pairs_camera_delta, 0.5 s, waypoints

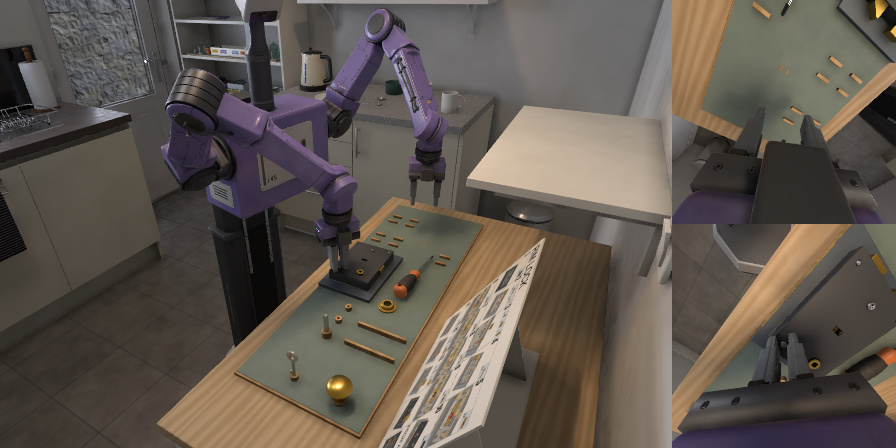R 7 96 1063, 3 86 50, 92 -21 32, 15. L 249 -67 1225, 3 87 50, -99 -5 14, 52. Base. Camera 679, -3 -87 -50

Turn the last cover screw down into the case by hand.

R: position x=+1 y=+0 z=+0 rotation rx=-1.9 ry=-62.0 rz=-35.9 | L: position x=+0 y=+0 z=+0 | base forward=+0 left=+0 turn_left=+0.0
